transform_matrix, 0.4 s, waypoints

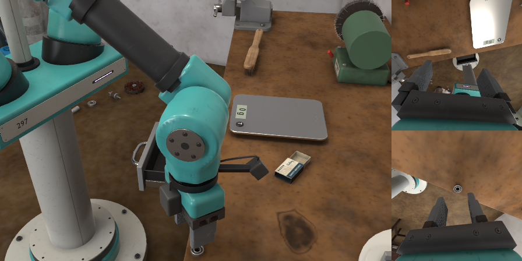R 727 -270 863, 0 1 -100, 87 -50 -1, 44. L 595 303 1097, 0 0 -100, 0 -100 0, 94. Camera 974 -645 1365, -44 68 -58, 84 54 0
right matrix: 0.499 0.866 -0.004 0.727 0.866 -0.499 0.010 -0.270 0.007 -0.008 -1.000 0.863; gripper: 0.044
left matrix: 1.000 -0.001 0.001 0.595 -0.001 -1.000 -0.001 0.303 0.001 0.001 -1.000 1.097; gripper: 0.094

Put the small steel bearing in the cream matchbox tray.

right matrix: 0.445 0.896 0.001 0.730 0.896 -0.445 0.003 -0.266 0.003 0.000 -1.000 0.812
left matrix: 1.000 -0.001 0.001 0.595 -0.001 -1.000 -0.002 0.303 0.001 0.002 -1.000 1.097
